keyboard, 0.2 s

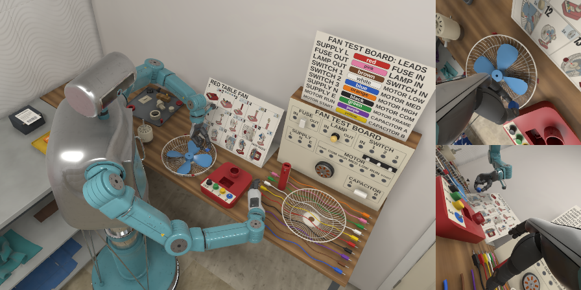R 191 1189 880, 30 70 64, -11 -65 76, 96, tips 15 -12 123, 21 106 124, 4 106 125. L -25 1166 1135, 55 64 -54, 65 -73 -20, 7, tips 16 -32 124, 15 -64 125, 7 -45 63. Base. Camera 1281, 2 71 70, 100 -2 0

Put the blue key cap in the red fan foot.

L> d14 r3 s21 i3 e12 l4 x7
